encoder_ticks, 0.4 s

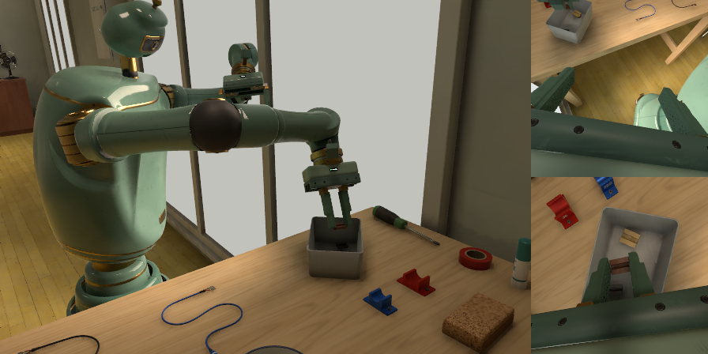R joints 114 28 -108 83 -146 120 85, 622 -263 92, 14 -50 -85, -96 -29 1, 25. L joints 93 47 -48 129 -97 85 -33, 405 60 272, 5 -75 -65, -100 0 -7, 110. Torso joints 206. Camera 515 -1054 468, -5 94 -33, 100 4 -4
3349,2368,820,2988,389,3416,3018,25,3102,2586,1500,3518,949,3011,1675,110,206

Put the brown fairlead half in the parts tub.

3319,2373,840,2970,399,3400,3035,19,3102,2585,1500,3517,949,3011,1675,110,206
